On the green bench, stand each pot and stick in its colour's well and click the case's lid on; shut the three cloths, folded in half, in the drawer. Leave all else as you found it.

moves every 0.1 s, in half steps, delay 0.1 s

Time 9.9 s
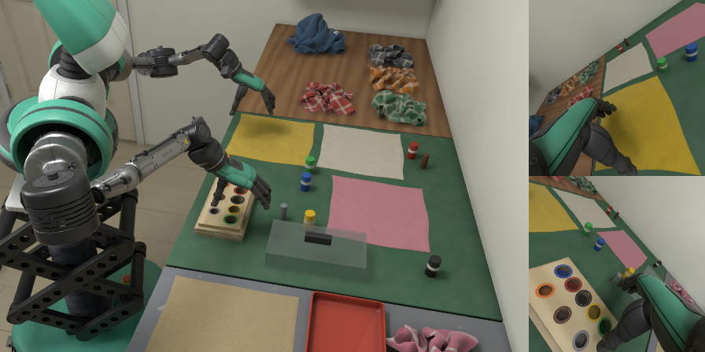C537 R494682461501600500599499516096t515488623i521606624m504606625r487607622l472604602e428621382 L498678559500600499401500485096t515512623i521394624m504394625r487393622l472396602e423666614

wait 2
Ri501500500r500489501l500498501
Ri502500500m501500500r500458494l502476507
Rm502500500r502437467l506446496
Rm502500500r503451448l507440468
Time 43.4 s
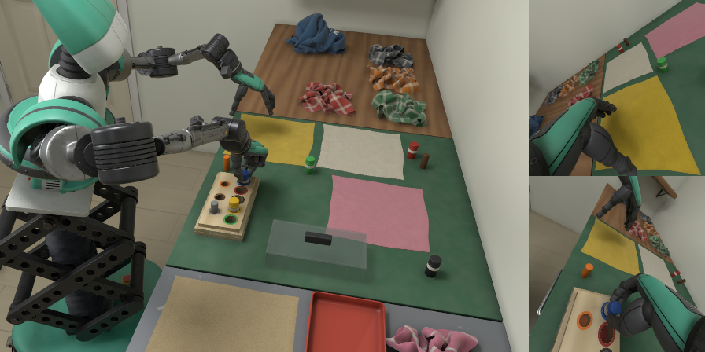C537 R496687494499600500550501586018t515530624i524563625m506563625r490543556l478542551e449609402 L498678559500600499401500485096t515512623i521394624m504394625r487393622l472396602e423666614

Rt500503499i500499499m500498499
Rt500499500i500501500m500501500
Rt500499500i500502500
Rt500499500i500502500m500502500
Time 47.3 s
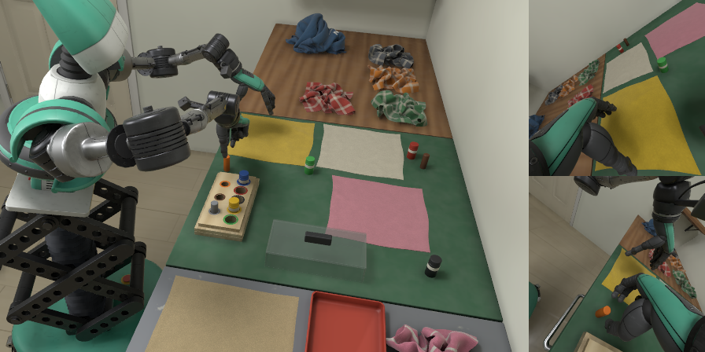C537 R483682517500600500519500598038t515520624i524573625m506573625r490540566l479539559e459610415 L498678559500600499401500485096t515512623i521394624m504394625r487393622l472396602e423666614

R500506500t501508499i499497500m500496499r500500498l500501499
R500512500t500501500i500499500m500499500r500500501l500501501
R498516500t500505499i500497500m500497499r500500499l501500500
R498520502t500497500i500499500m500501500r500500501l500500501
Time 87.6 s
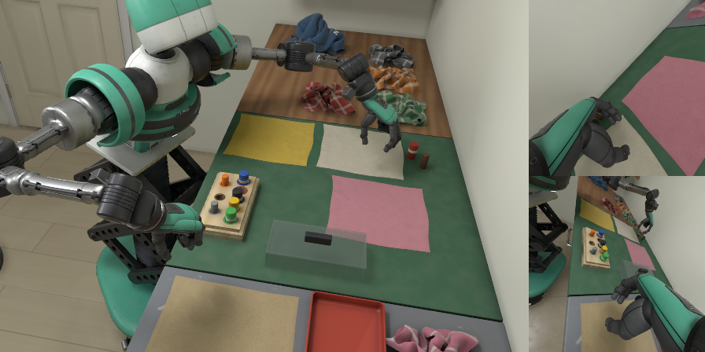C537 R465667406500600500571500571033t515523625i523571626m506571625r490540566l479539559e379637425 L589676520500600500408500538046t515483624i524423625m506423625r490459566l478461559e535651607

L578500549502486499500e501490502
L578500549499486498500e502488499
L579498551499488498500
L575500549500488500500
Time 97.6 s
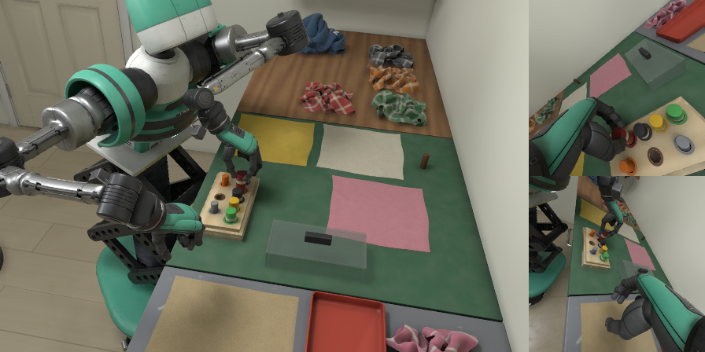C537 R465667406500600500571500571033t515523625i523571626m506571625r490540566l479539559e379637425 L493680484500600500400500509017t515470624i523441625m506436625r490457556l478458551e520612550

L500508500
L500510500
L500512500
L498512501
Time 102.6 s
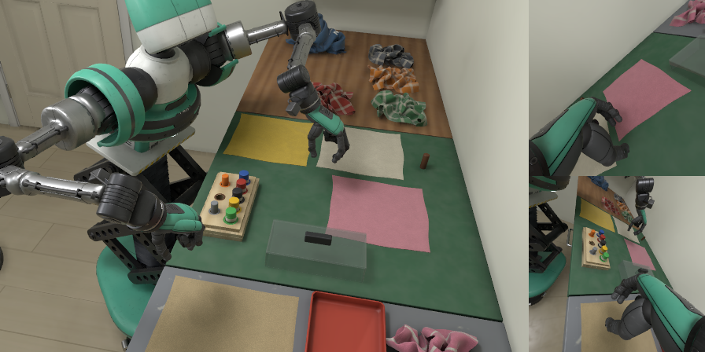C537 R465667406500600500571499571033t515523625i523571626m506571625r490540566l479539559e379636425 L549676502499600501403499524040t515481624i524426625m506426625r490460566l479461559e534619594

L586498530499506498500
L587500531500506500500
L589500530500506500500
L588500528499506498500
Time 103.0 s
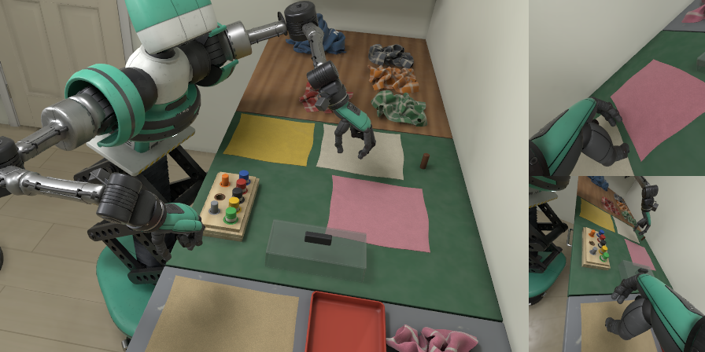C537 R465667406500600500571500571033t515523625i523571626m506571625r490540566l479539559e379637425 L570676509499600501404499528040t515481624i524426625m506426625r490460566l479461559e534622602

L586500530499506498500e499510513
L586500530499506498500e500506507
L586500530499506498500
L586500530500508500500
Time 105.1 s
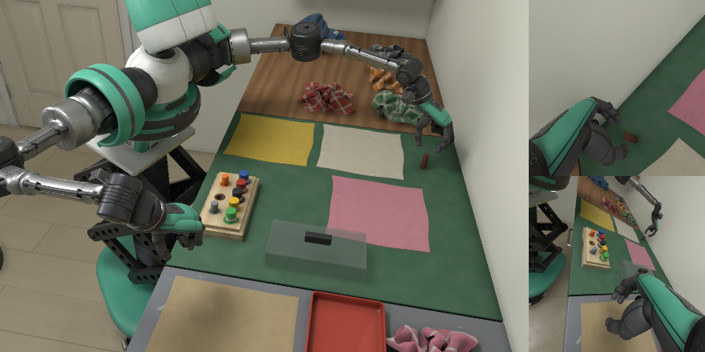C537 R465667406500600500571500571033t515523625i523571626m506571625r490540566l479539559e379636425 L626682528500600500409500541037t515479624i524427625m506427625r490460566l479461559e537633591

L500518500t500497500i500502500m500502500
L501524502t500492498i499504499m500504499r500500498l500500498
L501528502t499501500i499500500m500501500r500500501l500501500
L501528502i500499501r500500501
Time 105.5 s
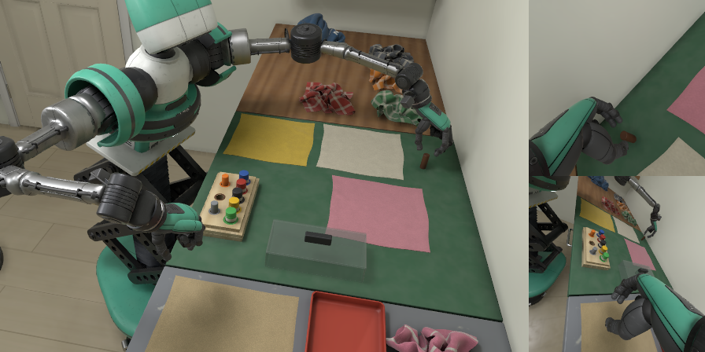C537 R465667406500600500571500571033t515523625i523571626m506571625r490540566l479539559e379636425 L626685527500600500409500541030t516475624i524430625m506429625r490460565l479460559e537635591

L502522499i501498501m500498501l500500501
L502514499
L500508500
hold
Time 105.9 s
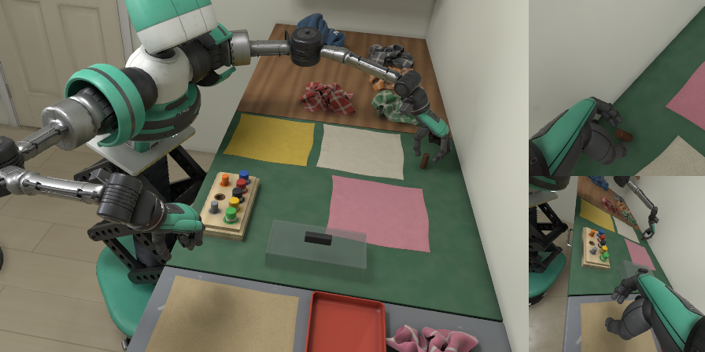C537 R465667406500600500571500571033t515523625i523571626m506571625r490540566l479539559e379636425 L627690527500600500409500541035t515478624i524429626m506428625r490460566l478461559e538637590

hold
L500500500
hold
Lt500497500i500504500m500503500
Lt500495500i500507500m500505500
Lm500505500
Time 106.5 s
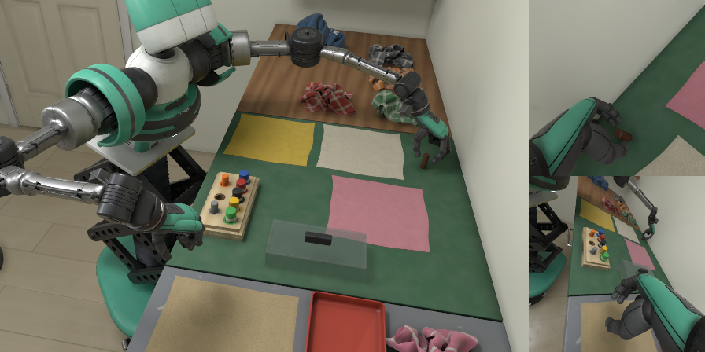C537 R465667406500600500571500571033t515523625i523571626m506571625r490540566l479539559e379636425 L627691527500600500409500541031t515477624i524431626m506430625r490460566l478461559e538637590

Lt500496500i500507500m500505500
Lt500496500i500507500m500505500
Li500507500m500505500
Lt500496500i500507499m500505500
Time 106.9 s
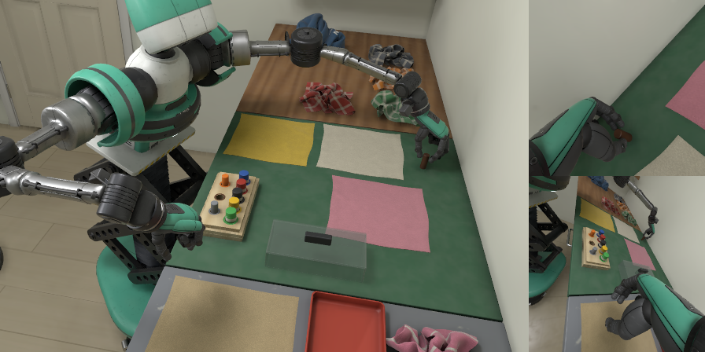C537 R465667406500600500571500571033t515523625i523571626m506571625r490540566l479539559e379636425 L627691527500600500409500541018t515471624i524440626m506437626r490460566l478461559e538637590

Lt500496500i500507499m500506500
Lt500496500i499506500m500506500
Lt500498499i499501499m500501499
Lt501492498i499502499m500503498r500500499l501500499
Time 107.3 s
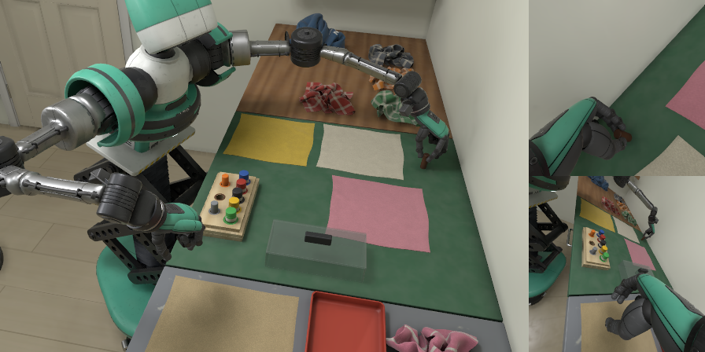C537 R465667406500600500571500571033t515523625i523571626m506571625r490540566l479539559e379636425 L627691527500600500409500541011t515470625i524446626m506442626r490460566l478461559e538637590

Lt502486496i499504498m500505497r500500497l501500497
Lt502485496i498506498m499506497
Lt501485496i498508497m499508497r500500497l501500497
Lr500500497
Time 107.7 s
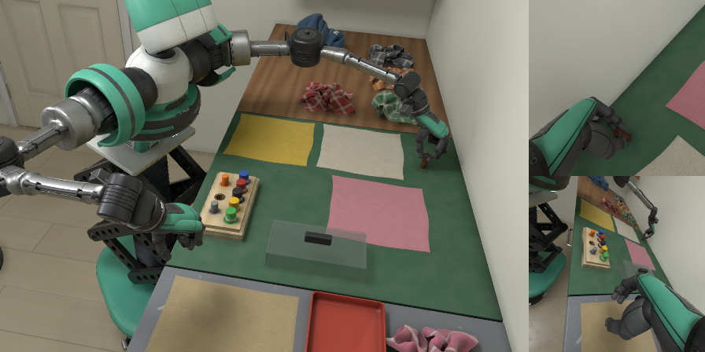C537 R465667406500600500571500571033t515523625i523571626m506571625r490540566l479539559e379636425 L627691527500600500409500541009t515467624i524445626m506441625r490460563l479461556e538637590

Lr500500497l500500498
Lr500500497l500500498
hold
L498492501r500499497l500499498
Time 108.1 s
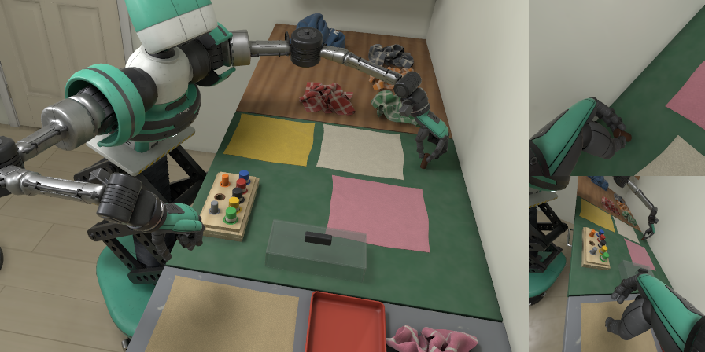C537 R465667406500600500571500571033t515523625i523571626m506571625r490540566l479539559e379636425 L627691527500600500409500541009t515467624i524446625m506441626r490460559l479461554e538637590

L498484501
L500468500
L500456500r499499499l500499499
L499444498
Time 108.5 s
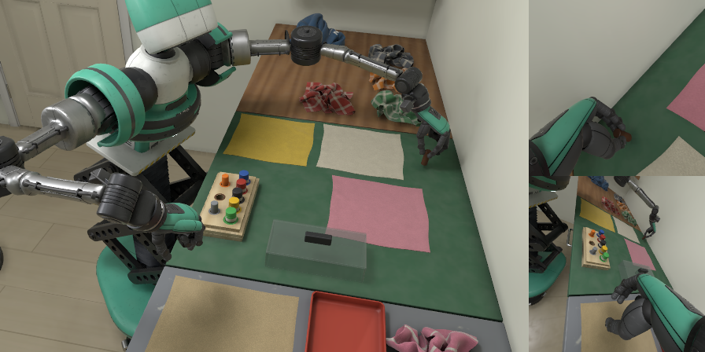C537 R465667406500600500571500571033t515523625i523571626m506571625r490540566l479539559e379636425 L627685527500600500409500541009t515467624i524446625m506441626r490459557l478459552e538635590

L494438499
L482438495500504500500r500499499l500499499e497466507
L467446490500508500500
L443464482500512500500
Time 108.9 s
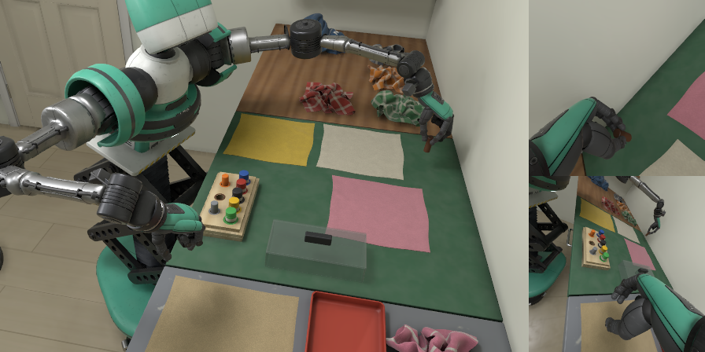C537 R465667406500600500571500571033t515523625i523571626m506571625r490540566l479539559e379636425 L623673526500600500410500544009t515467624i524446625m506441626r490458556l478458551e537629592

L423484474500516500500
L412498472501518502500
L411500470501518502500
L411500470500518500500
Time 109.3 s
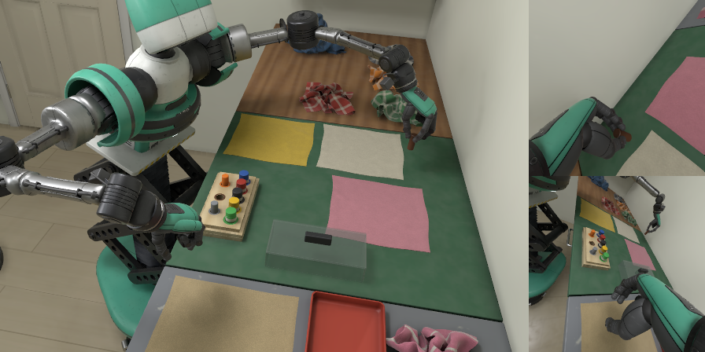C537 R465667406500600500571500571033t515523625i523571626m506571625r490540566l479539559e379636425 L609671521501600500415500553009t515467624i524446625m506441626r490458556l478458551e535628600

L410498468498518501500e490492533
L411500470499518503500e492494524
L411500470501520502500e493494519
L411500470501520502500e495496515
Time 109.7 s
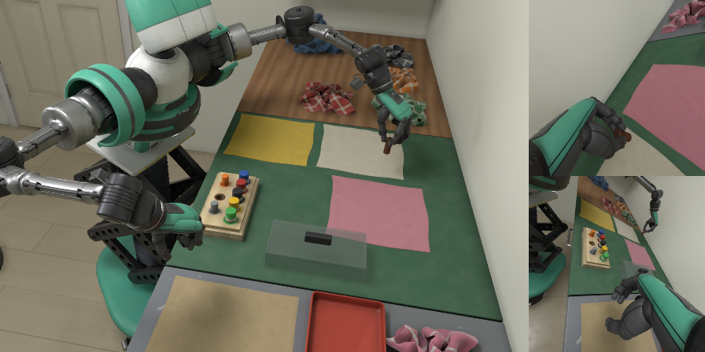C537 R465667406500600500571500571033t515523625i523571626m506571625r490540566l479539559e379637425 L590671515501600500422500563009t515467624i524446625m506441626r490458556l478458551e534627607

L413498469498518501500e495494511
L414500470498518501500
L413498469500518500500t500487496m500509496r500499499
L412502472501518502500
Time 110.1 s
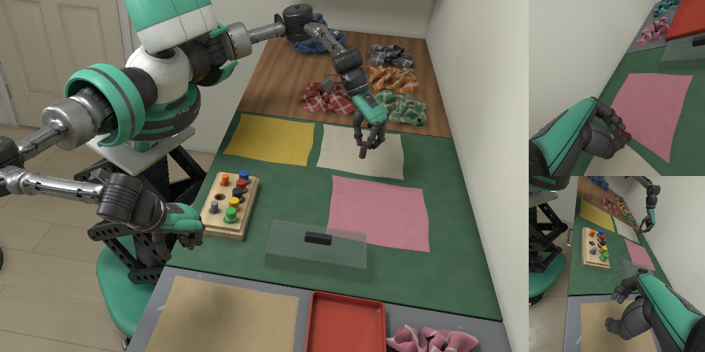C537 R465667406500600500571500571033t515523625i523571626m506571625r490540566l479539559e379636425 L572671509501600500432501573009t515467624i524446625m506441626r490458556l478458551e532626610

L411500470501518502500
L411500470501520502500e500488488
L411500470500520500500
L411498470500518500500
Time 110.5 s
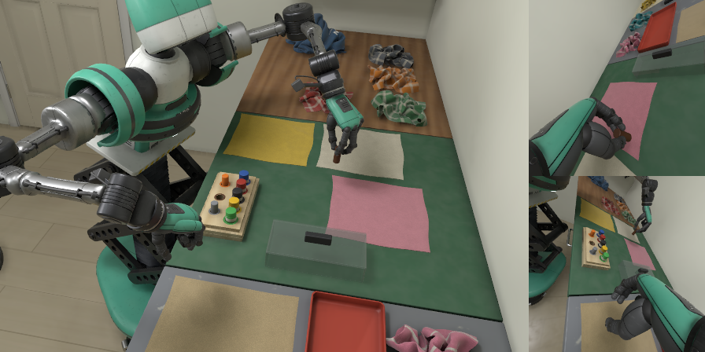C537 R465667406500600500571500571033t515523625i523571626m506571625r490540566l479539559e379636425 L553671502501600500442500582009t514467624i524446625m506441626r490457555l478458551e533624609

L412498472498518501500
L413500469499518503500
L413500469501518502500e504486469
L411500470500518500500e501480466
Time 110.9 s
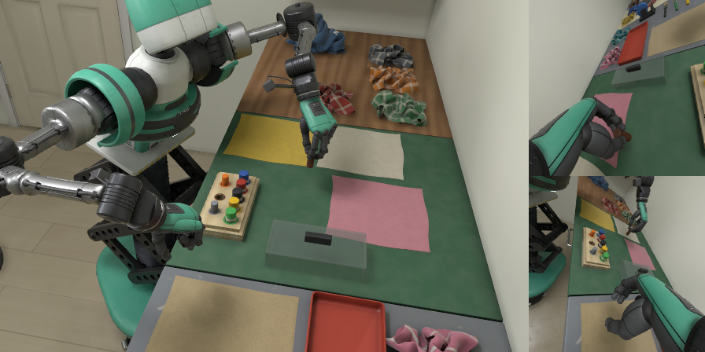C537 R465667406500600500571500571033t515523625i523571626m506571625r490540566l479539559e379637425 L532671495500600500455500589009t514467624i524446625m506441626r490457555l478458551e533622602

L412498472500518500500
L412498472500518500500
L411500470500518500500
L413500469498520501500
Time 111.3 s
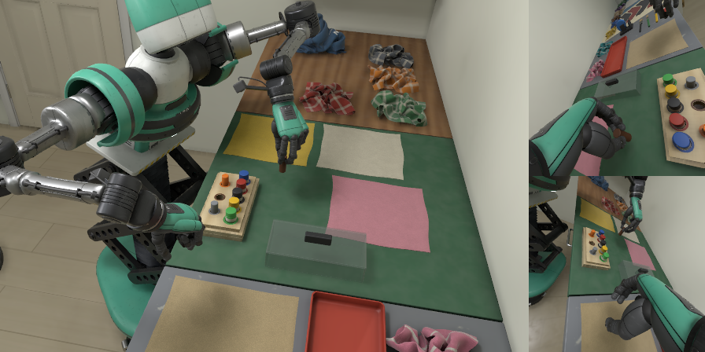C537 R465667406500600500571500571033t515523625i523571626m506571625r490540566l479539559e379636425 L516671490501600500465500594009t514467624i524446625m506441626r490457555l478458551e534619596

L413500469499520503500e497486447
L414500470501518502500e494480447
L411498470500518500500
L411498470498518501500
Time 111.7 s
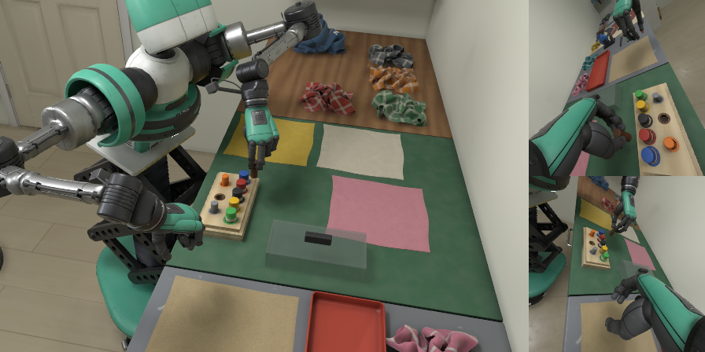C537 R465667406500600500571500571033t515523625i523571626m506571625r490540566l479539559e379637425 L495671483500600500480500598009t514467624i524446625m506441626r490457555l478458551e532615582

L414500470498518501500
L430510477500516500500
L447520482500512500500
L469528489e493502471
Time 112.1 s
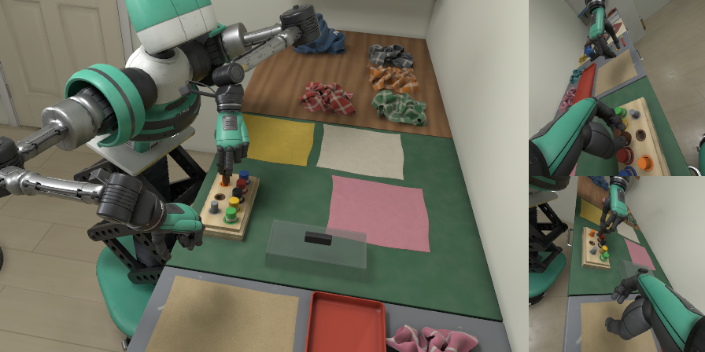C537 R465667406500600500571500571033t515523625i523571626m506571625r490540566l479539559e379637425 L480673478500600500491500600009t514467624i524446625m506441626r490457555l478458551e530615570

L486532497
L496530501
L500526500
L502518499
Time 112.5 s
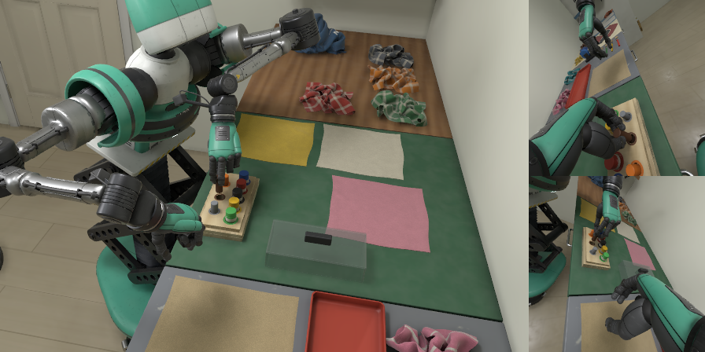C537 R465667406500600500571500571033t515523625i523571626m506571625r490540566l479539559e379637425 L478680477500600500492500600009t514467624i524446625m506441626r490457555l478458551e530616568

L500512500
hold
hold
hold
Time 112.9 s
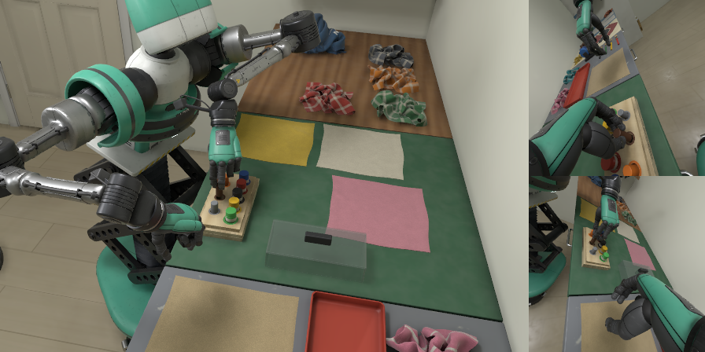C537 R465667406500600500571500571033t515523625i523571626m506571625r490540566l479539559e379637425 L478681477500600500492500600009t514467624i524446625m506441626r490457555l478458551e530617567

L501502502
L503504501
L502508499
L500512500
L500514500
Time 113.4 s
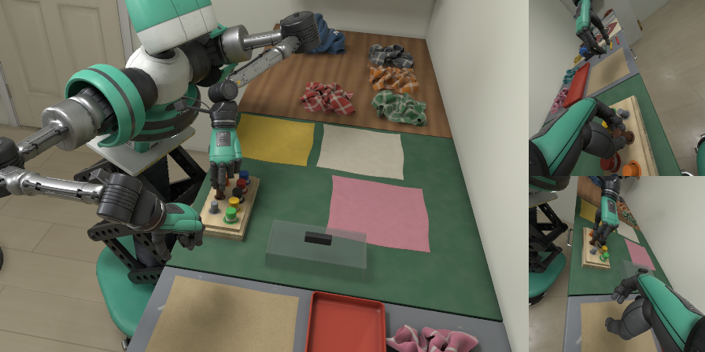C537 R465667406500600500571500571033t515523625i523571626m506571625r490540566l479539559e379637425 L479683477500600500492500600009t514467624i524446625m506441626r490457555l478458551e531618567

L500514500i499506498
L500514500
L500514500
L498514501
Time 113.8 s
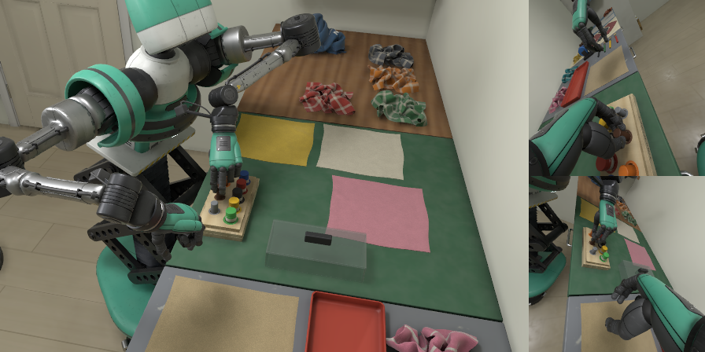C537 R465667406500600500571500571033t515523625i523571626m506571625r490540566l479539559e379637425 L479686477500600500492500600009t514467624i524447625m506441626r490457555l478458551e531619566

L498514501
L500510500
L500506500
hold
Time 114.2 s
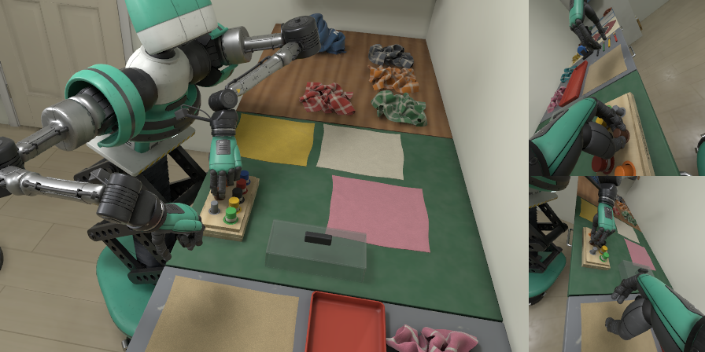C537 R465667406500600500571500571033t515523625i523571626m506571625r490540566l479539559e379637425 L479688477500600500492500600009t514467624i524447625m506441626r490457555l478458551e531621566

L501504502
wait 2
Lt501490497i499503499m500507497
Lt500496499i499501499m500502499
Lt500501500i500499500m500499500
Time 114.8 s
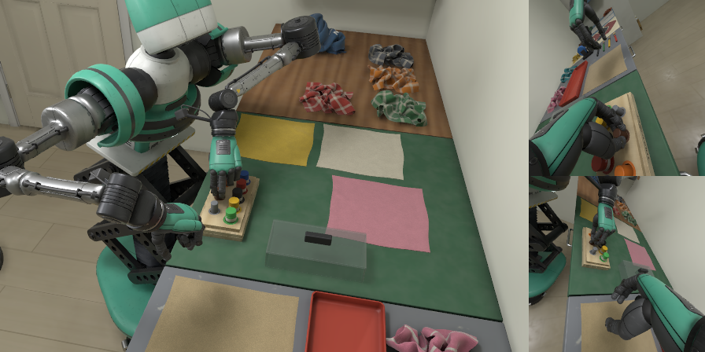C537 R465667406500600500571500571033t515523625i523571626m506571625r490540566l479539559e379637425 L479688477500600500492500600009t514468624i524447625m506441626r490457555l478458551e531621566

Lt500501500i500499500m500499500
Lt500502500i500498500m500498500
Lt500502500i500497500m500498500
L500500500t500505500i500492500m500494500r500501501l500501501
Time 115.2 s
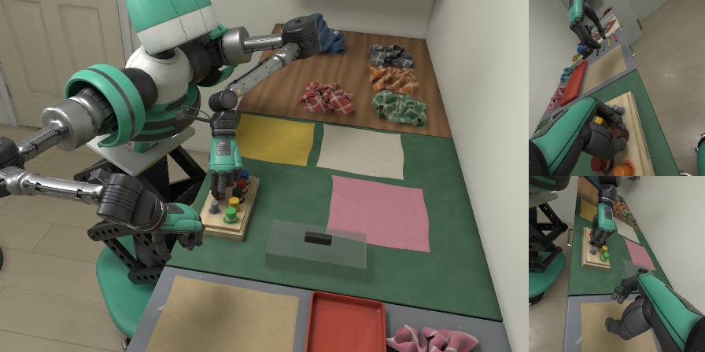C537 R465667406500600500571500571033t515523625i523571626m506571625r490540566l479539559e379637425 L479689477500600500492500600014t514470624i524445625m506439626r490457555l478458551e531621566

Lt501507500i500487500m500492500r500501502
Lt501504500r500501505l501502505
Lr500501504l501501504
Li499498500r500501506l501501506
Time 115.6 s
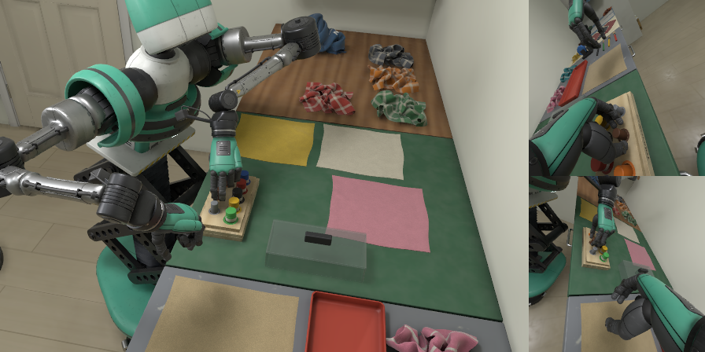C537 R465667406500600500571500571033t515523625i523571626m506571625r490540566l479539559e379637425 L479689477500600500492500600030t515476624i524432625m506431626r490458559l478460554e531621566

Lr500501505
Lr500501504l501501503
Lr500500502l500500502
Ll500500501
Lr500500501
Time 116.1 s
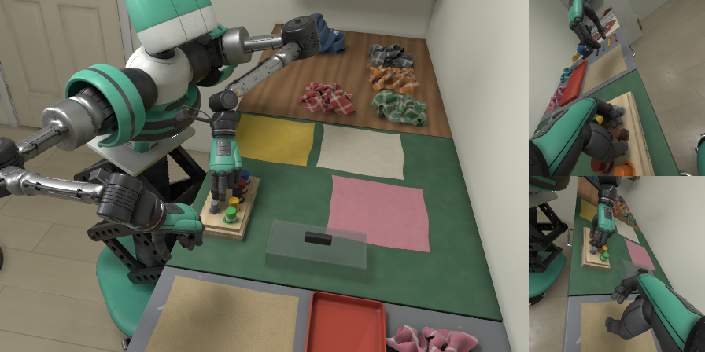C537 R465667406500600500571500571033t515523625i523571626m506571625r490540566l479539559e379637425 L479689477500600500492500600030t515476624i523431625m506431626r490460566l479461560e531621566

hold
Lt500502500i500497500m500498500
L500494500m500497500
L500486500t500502500e498488504
L498472501e497482507
L500460500e496476512
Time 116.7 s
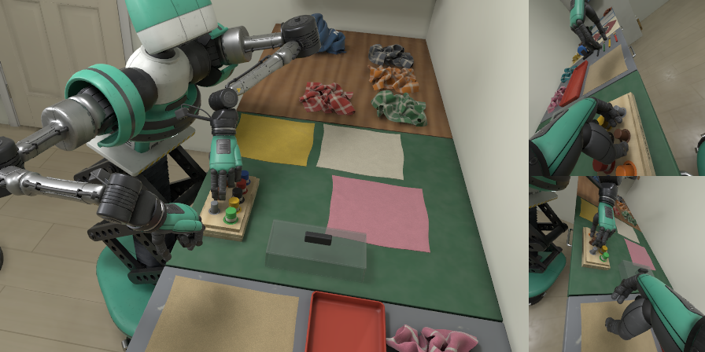C537 R465667406500600500571500571033t515523625i523571626m506571625r490540566l479539559e379637425 L479687477500600500492500600035t515478624i523428625m506428626r490460566l479461560e531620566

L505452497
L515446490500502500500
L537458473500506500500
L561472458500510500500
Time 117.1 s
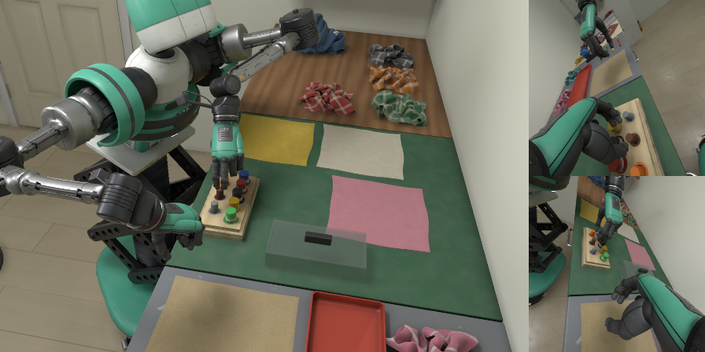C537 R465667406500600500571500571033t515523625i523571626m506571625r490540566l479539559e379636425 L481677476500600500493500600035t515478624i523428625m506428626r490460566l479461560e530616568

L573486447500512500500
L576492445500512500500e505522489
L576496445500510500500e502524482
L578496447500510500500e501524480
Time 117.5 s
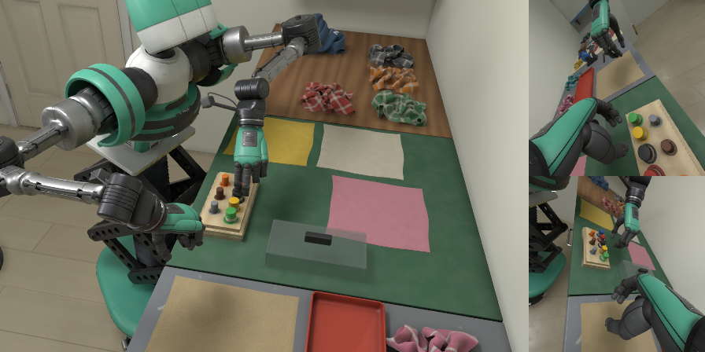C537 R465667406500600500571500571033t515523625i523571626m506571625r490540566l479539559e379636425 L496674465500600500501500600035t515478624i523428625m506428626r490460566l479461560e531620567

L578496447500512500500e499528472
L578496444497512499500e495528467
L576496445497512499500
L576496445499510498500
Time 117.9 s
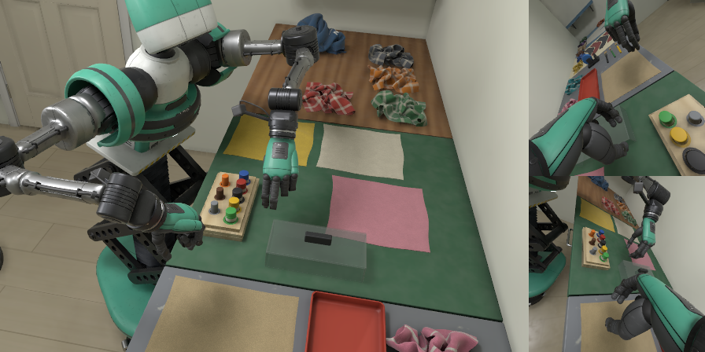C537 R465667406500600500571500571033t515523625i523571626m506571625r490540566l479539559e379636425 L512673453500600500509500600035t515478624i523428625m506428626r490460566l479461560e531625561

L576496445499510498500
L576498445499510498500
L567506453500508500500
L554514462500506500500
